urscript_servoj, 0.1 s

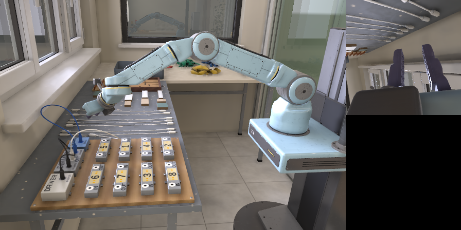R joints 0 63 10 58 -80 51 -105, 836 -45 107, 52 -49 -70, 68 74 -1, 26. Torso joints 468. Camera 641 968 500, -10 -92 -37, -99 10 2
servoj([0.0025, 1.0994, 0.1762, 1.0095, -1.3891, 0.8865, -1.8272])
rq_move(163)
set_torso([0.468])

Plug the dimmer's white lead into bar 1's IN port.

servoj([0.0120, 1.0611, 0.1031, 1.1785, -1.6151, 0.6270, -1.5323])
